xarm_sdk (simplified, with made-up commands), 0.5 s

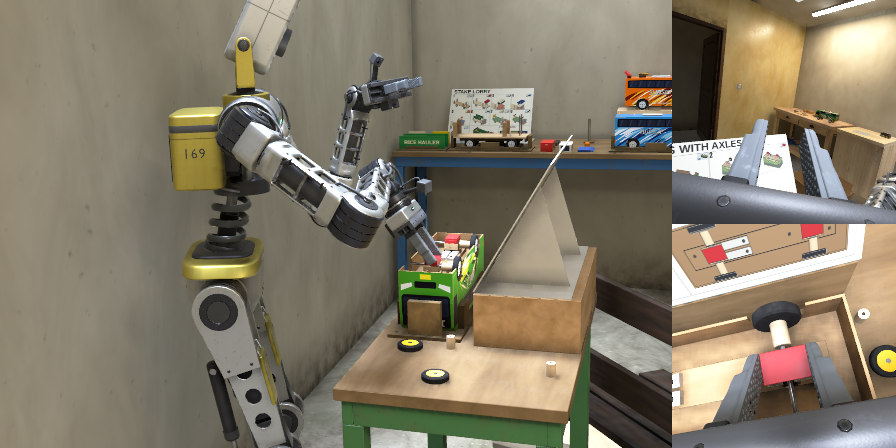R 426 -134 157, 54 -20 -82, -35 -94 0, 41. L 409 97 506, 53 -82 22, -83 -55 -7, 31. Base. Camera 201 -2053 665, 1 98 -22, 100 -2 -4
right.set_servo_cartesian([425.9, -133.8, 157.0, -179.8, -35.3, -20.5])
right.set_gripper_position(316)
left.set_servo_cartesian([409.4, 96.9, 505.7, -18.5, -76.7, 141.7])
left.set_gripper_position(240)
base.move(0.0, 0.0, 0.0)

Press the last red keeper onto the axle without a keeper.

right.set_servo_cartesian([425.0, -135.2, 145.2, -180.5, -33.7, -20.1])
right.set_gripper_position(240)
left.set_servo_cartesian([410.4, 96.5, 505.4, -18.4, -76.7, 141.6])
